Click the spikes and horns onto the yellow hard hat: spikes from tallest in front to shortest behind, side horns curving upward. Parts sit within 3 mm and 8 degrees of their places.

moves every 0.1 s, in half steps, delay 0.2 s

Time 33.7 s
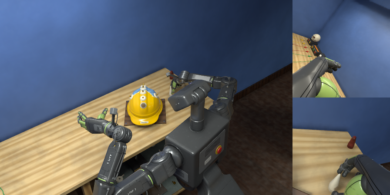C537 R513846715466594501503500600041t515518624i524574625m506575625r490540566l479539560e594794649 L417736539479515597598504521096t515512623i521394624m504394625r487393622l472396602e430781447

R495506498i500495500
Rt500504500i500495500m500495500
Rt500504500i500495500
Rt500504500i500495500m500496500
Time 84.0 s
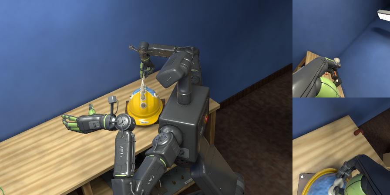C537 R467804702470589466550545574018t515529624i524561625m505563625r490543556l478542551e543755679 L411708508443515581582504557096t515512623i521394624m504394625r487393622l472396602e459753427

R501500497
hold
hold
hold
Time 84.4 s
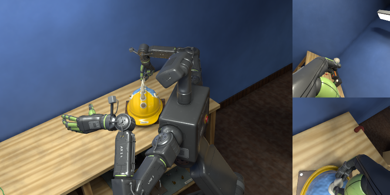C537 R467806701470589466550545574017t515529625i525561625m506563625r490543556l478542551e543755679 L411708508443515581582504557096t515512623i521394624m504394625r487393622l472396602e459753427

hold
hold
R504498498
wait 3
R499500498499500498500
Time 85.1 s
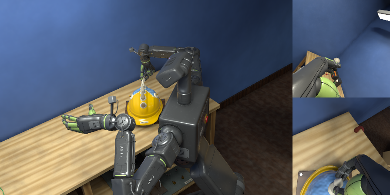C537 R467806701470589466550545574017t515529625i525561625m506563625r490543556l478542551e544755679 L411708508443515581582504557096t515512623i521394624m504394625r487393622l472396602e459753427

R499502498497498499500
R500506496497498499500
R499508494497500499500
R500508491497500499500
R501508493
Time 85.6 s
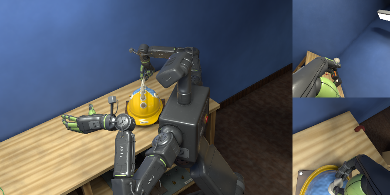C537 R467807701471589464550546574017t515529625i525561625m506563625r490543556l478542551e543756679 L411708508443515581582504557096t515512623i521394624m504394625r487393622l472396602e459753427

R501506493
R502504495
hold
hold
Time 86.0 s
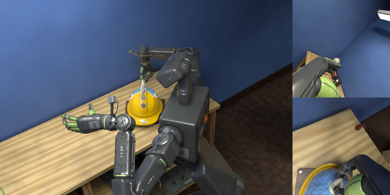C537 R467809699472589463550546573017t515529625i525561625m506563625r490543556l478542551e543756679 L411708508443515581582504557096t515512623i521394624m504394625r487393622l472396602e459753427

hold
R501502497t501504499i499498499m500498499
R502504495t499500500i500499500m500499500
R502502495t500498500i500502500m500502500
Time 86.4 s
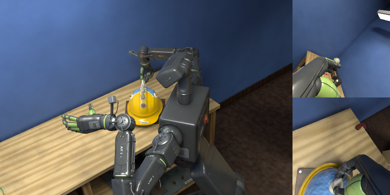C537 R467810699471589463550546573017t515529625i525561625m506563625r490543556l478542551e543756679 L411708508443515581582504557096t515512623i521394624m504394625r487393622l472396602e459753427

Rt500496500i500504500m500505500
R501494502t500496500i500505500m500505500
R502488504t500507500i499495500m500495500r500497510l501497509
R501486506t500507500i499495500m500495500
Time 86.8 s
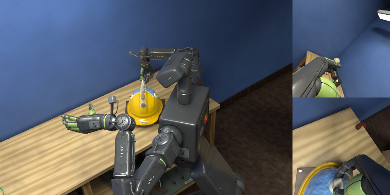C537 R467810699472589463550546573023t515526625i525563625m506566625r490543556l478542551e543756679 L411708508443515581582504557096t515512623i521394624m504394625r487393622l472396602e459753427

R500490504t500508500m500495500
R501494502t500506500i500494500m500495500
R502496499t500504500m500495500
R501500497t500501500i500498500m500497500
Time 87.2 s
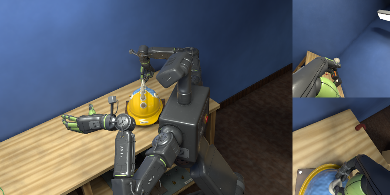C537 R467809700472589463550546573014t515532625i524560625m506562625r490540566l479538560e542756679 L411708508443515581582504557096t515512623i521394624m504394625r487393622l472396602e459753427

R501504493t502517494i498494497m499494496r500500499l500501499
R501510488t504531486i497489494m499488493r500500497l501500497
R500518487t506541479i496483492m499482490
R499524483t505538480m499480490r500500497l501500497
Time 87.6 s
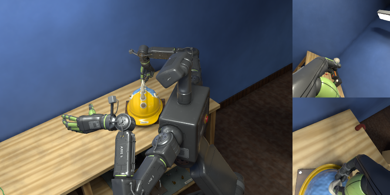C537 R467809700471589464550546573011t515533625i524557625m506561625r490540565l479539559e543756679 L411708508443515581582504557096t515512623i521394624m504394625r487393622l472396602e459753427

R500530480i497482492m498481491r500500497l501500497
R499534478
R498538477r500500497l500500498
Rr500500497l500500498
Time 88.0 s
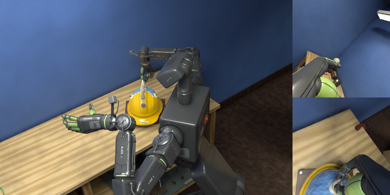C537 R467809699469589465550546574010t515534624i524556625m509562625r490540561l480539555e543756679 L411708508443515581582504557096t515512623i521394624m504394625r487393622l472396602e459753427

hold
Rm499479490r500501498l500501498
hold
R502534481t503528487i496489495m499484493
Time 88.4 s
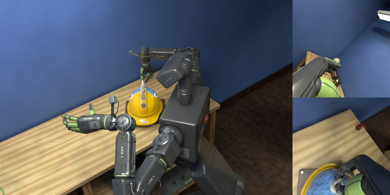C537 R466809699469589465549546574008t515536624i525555624m507563625r491540558l479539553e543756679 L411708508443515581582504557096t515512623i521394624m504394625r487393622l472396602e459753427

R501526488t500510497i498496499m498494498r500499500l500499501
R501516493t499499500i499500500m498500500r500499501l500499501
R503514492t499497500i500502500m499503500
R503514492t500495500i500504500m499506500
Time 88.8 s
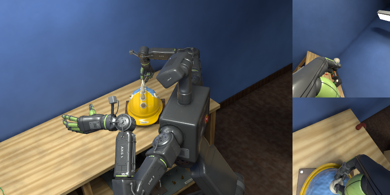C537 R466809699470589464550546573010t515535624i526556625m507563625r491540558l479539553e543756679 L411708508443515581582504557096t515512623i521394624m504394625r487393622l472396602e459753427

Rt500492500i501511500m499509500r500500502l500500502
Rt500493500i498512500r499501505l500501504
Rt500494500i498511500m499500500
Rt500498500i498503500m500497500r500500503l501500503
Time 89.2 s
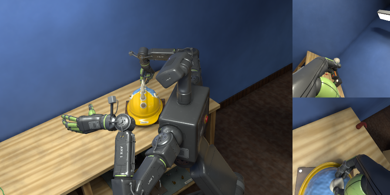C537 R467811698472589463550546573025t515527624i526563625m506570625r491540560l478539554e543756678 L411708508443515581582504557096t515512623i521394624m504394625r487393622l472396602e459753427

Rt500505501i499497501m500495500r500500504l501499503
Rt500505501i499497501m501495500r500500503
Rt500505500i500496500m500495500l500500502
Rt500506500i500494500m500495500
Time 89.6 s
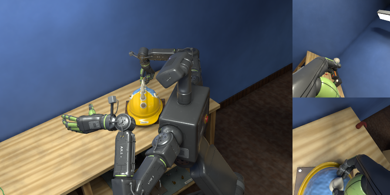C537 R467811698472589463550546573026t515527625i524568626m506567625r490540565l479539559e543756678 L411708508443515581582504557096t515512623i521394624m504394625r487393622l472396602e459753427

Rt500501500i500494500m500495500
Ri500495500m500495500
Rt500504499i500499499m500499499
Rt501513497i499496499m500497498r500500499l500500499
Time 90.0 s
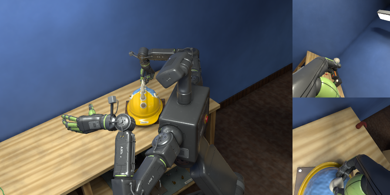C537 R467811698472589463550546573020t515528625i524563626m506563626r490540566l479539560e543756679 L411708508443515581582504557096t515512623i521394624m504394625r487393622l472396602e459753427

Rt502521493i498493497m500494496r500500497l501500497
Rt503525492i498490497m500490496
Ri498489496r500500497
Rt502522492m499490496r500500497l501500497
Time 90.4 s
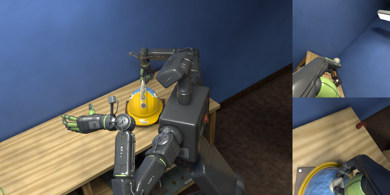C537 R467811698472589463550546573017t515530625i524563625m506562625r490540564l479539558e543756679 L411708508443515581582504557096t515512623i521394624m504394625r487393622l472396602e459753427

R502494504
R503490505r500500497
R503488505r500500497l500500498
hold
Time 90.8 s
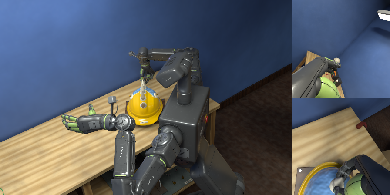C537 R467811698472589463550546573017t514531624i523562625m506562625r490540561l479539555e543756679 L410708508443515581582503557096t515512623i521394624m504394625r487393622l472396602e459753427

hold
Rt503517495i499492498m500492497r500501499l500501499
Rt501506499i500497500m500497499r500501500l501500500
Rt500499500i500501500m500501500r500500501l500500501
Rt500497500i500504500m500503500
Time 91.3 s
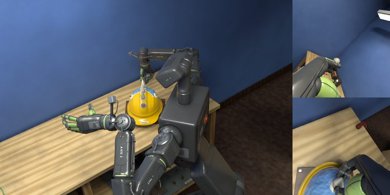C537 R466811698472589463550546573017t514530625i524562625m506562625r490540558l479540553e543756679 L410708508443515581582503557096t515512623i521394624m504394625r487393622l472396602e459753427

Rt500495500i500506500m500506500
Rt500490499i500510500m500511500r500500502l500500502
Rt501492500m500509500r500499503
Rt501495500m501505500r500500502
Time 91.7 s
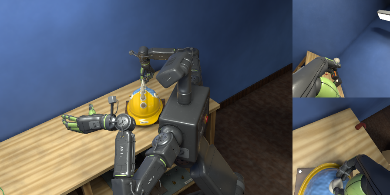C537 R467810699472589463550546573025t514526625i524566625m506566625r490540560l479539554e543756679 L411708508443515581582504557096t515512623i521394624m504394625r487393622l472396602e459753427

Ri500502500r500500502l500500502
Rr500500502
R502498499t500501500
Rr500500502l501500502
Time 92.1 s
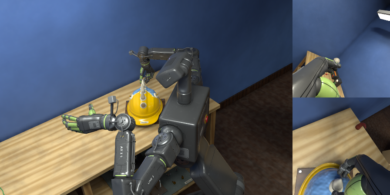C537 R467810699472589463550546573039t515520625i524573625m507573625r491540563l478539557e543756679 L411708508443515581582504557096t515512623i521394624m504394625r487393622l472396602e459753427

R502496499
R506490499r500500502
R512482501r499501501l500500501
R522474505l500500501
R531468510500502500500
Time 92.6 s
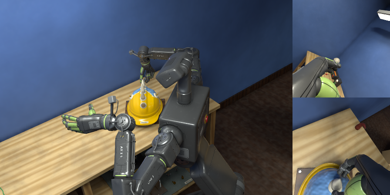C537 R468808699471589463550546573038t515520625i524573625m507573625r490540566l479539559e544756678 L411708508443515581582504557096t515512623i521394624m504394625r487393622l472396602e459753427

R540466524502508499500
R548468537502514499500
R554476554504520498500
R558486568505524497500t500495500i500506500m500505500
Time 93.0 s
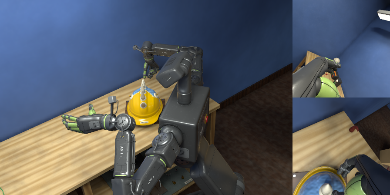C537 R476802705470589466554546571038t515520625i524573625m507573625r490540566l479539559e549754678 L411708508443515581582504557096t515512623i521394624m504394625r487393622l472396602e459753427

R560494578505528497500
R561498584506532499500
R559500585506532499500i500501500
R561500584507532497500
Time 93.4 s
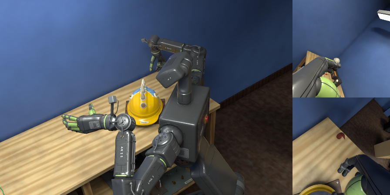C537 R489800722465590476569542559047t515516625i524578625m507578626r490540566l479539559e553754677 L411708508443515581582504557096t515512623i521394624m504394625r487393622l472396602e459753427

R561500575509532496500
R561500565511530495500
R562500548516526491500
R563502531518524487500
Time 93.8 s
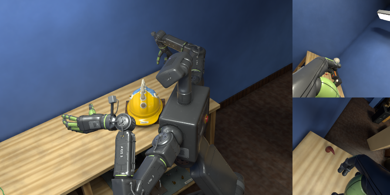C537 R502801740463592490582537543048t515516625i524578625m507578626r490540566l479539559e551754677 L411708508443515581582504557096t515512623i521394624m504394625r487393622l472396602e459753427

R567504511521522484500
R569504497524518480500
R568504490526516479500
R567506487526518479500
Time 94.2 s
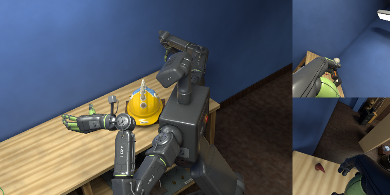C537 R517802746474596511592521534048t515516625i524578625m507578626r490540566l479539559e559753675 L411708508443515581582504557096t515512623i521394624m504394625r487393622l472396602e459753427

R565510479521516479500e545496484
R560512468517512484500e546496481 Le499498498
R554514451512510488500e551494477
R551516434505508491500e555490470
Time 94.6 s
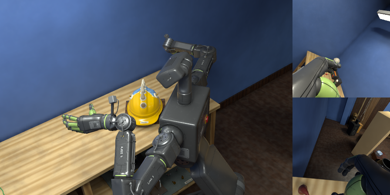C537 R532805742490595529597502525048t515516625i524578625m507578626r490540566l479539559e569752671 L411708508443515581582504557096t515512623i521394624m504394625r487393622l472396602e458753427

R546520419497506495500e554492469
R540522409495504498500 Le496502502
R538524405493502499500
R538526405493502499500
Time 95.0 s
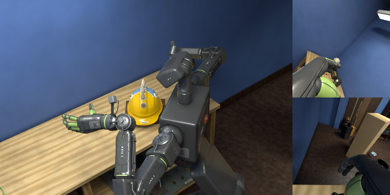C537 R543809725496595531598498521048t515516625i524578625m507578626r490540566l479539559e582750664 L411708508443515581582504557096t515512623i521394624m504394625r487393622l472396602e459753427

R539526403491502500500
R539524403491502500500
R539524403491504500500
R536526406e538492454
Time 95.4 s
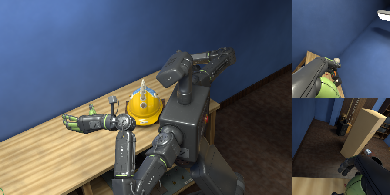C537 R552815704497596526598498519048t515516625i524578625m507578626r490540566l479539559e593746654 L411708508443515581582504557096t515512623i521394624m504394625r487393622l472396602e459753427

R533530419494502501500 Le498498501
R528532432494502501500
R521532451493502499500
R514530469
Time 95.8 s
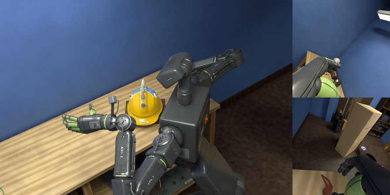C537 R560822685496597522598500517048t515516625i524578625m507578626r490540566l479539559e599744646 L411708508443515581582504557096t515512623i521394624m504394625r487393622l472396602e459753427

R505524487e502508499
R499518498e500508504 Le497500499
R497510503
hold
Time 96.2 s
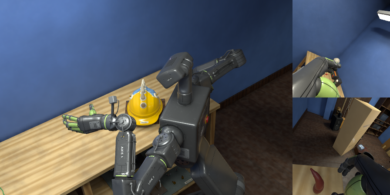C537 R562828681497598520599500517048t515516625i524578625m507578626r490540566l479539559e600745645 L411708508443515581582504557096t515512623i521394624m504394625r487393622l472396602e458753427

hold
hold
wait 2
R496500502
hold
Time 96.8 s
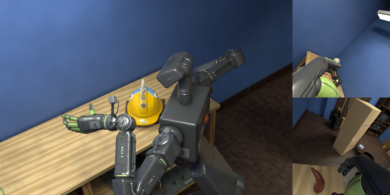C537 R562828681497598520599499517048t515516625i524578625m507578626r490540566l479539559e599745646 L411708508443515581582504557096t515512623i521394624m504394625r487393622l472396602e459753427

hold
hold
R499506503
R496514506
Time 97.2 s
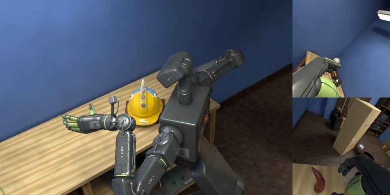C537 R562828682497598520599499517048t515516625i524578625m507578626r490540566l479539559e599745646 L411708508443515581582504557096t515512623i521394624m504394625r487393622l472396602e459753427

R497524512
R494534516
R494542520e483514525
R494544520e481516526
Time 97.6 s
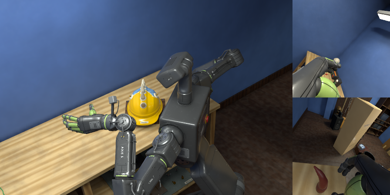C537 R561834684497598520599499517048t515516625i524578625m507578626r490540566l479539559e596746650 L411708508443515581582504557096t515512623i521394624m504394625r487393622l472396602e459753427

R494542520e480518524
R496540520498500501500e480516523
R494532516e481512520
R495522513t500506500i500495500m500495500e482504517 Le503496497
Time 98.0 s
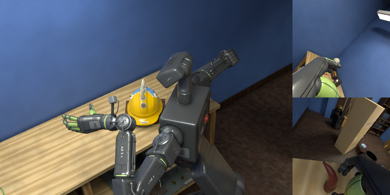C537 R560844689497598520599500517048t515516625i524578625m507578626r490540566l479539559e591750656 L411708508443515581582504557096t515512623i521394624m504394625r487393622l472396602e458753427

R497514508
R498508505i500495500m500495500
Rt500505500i500495500m500494500
Rt500505500i500495500m500495500
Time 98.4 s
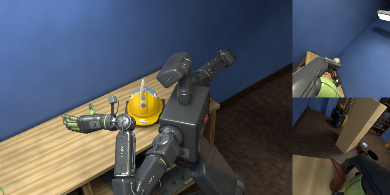C537 R560848691497598519599500517038t515521625i524573625m507574625r490540566l479539559e588751659 L411708508443515581582504557096t515512623i521394624m504394625r487393622l472396602e459753427

R499498498t500505500i500495500m500494500
Rt500505500i500495500m500494500
Rt500501500i500495500m500499500
Ri500495500
